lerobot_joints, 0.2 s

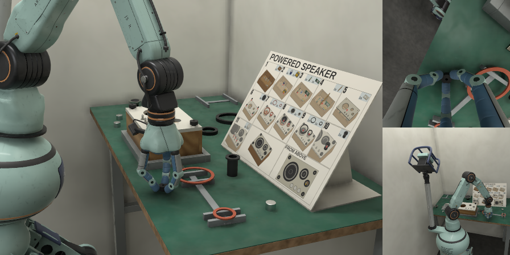R joints 49 24 121 16 29 -63, 243 -318 18, 0 0 -100, 100 0 0, 16, tips 0 -16 146, 14 8 147, -14 7 146. Torso joints 209. Base. Camera -30 -1246 481, 33 89 -32, 94 -34 0
{"j1.pos": 49.5, "j2.pos": 24.0, "j3.pos": 120.7, "j4.pos": 16.2, "j5.pos": 29.4, "j6.pos": -63.4, "grip.pos": 11, "thumb_x.pos": 0.0, "thumb_y.pos": -15.6, "thumb_z.pos": 145.9, "index_x.pos": 13.9, "index_y.pos": 8.3, "index_z.pos": 146.6, "middle_x.pos": -14.1, "middle_y.pos": 7.4, "middle_z.pos": 146.1, "t1.pos": 208.5, "forward.pos": 0.0, "left.pos": 0.0, "turn_left.pos": 0.0}

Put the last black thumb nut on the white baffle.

{"j1.pos": 49.8, "j2.pos": 21.3, "j3.pos": 120.6, "j4.pos": 15.1, "j5.pos": 32.1, "j6.pos": -66.8, "grip.pos": 1, "thumb_x.pos": 0.0, "thumb_y.pos": -6.9, "thumb_z.pos": 142.1, "index_x.pos": 2.2, "index_y.pos": 1.2, "index_z.pos": 140.7, "middle_x.pos": -2.9, "middle_y.pos": 2.3, "middle_z.pos": 140.4, "t1.pos": 208.6, "forward.pos": -0.1, "left.pos": 0.0, "turn_left.pos": 0.0}
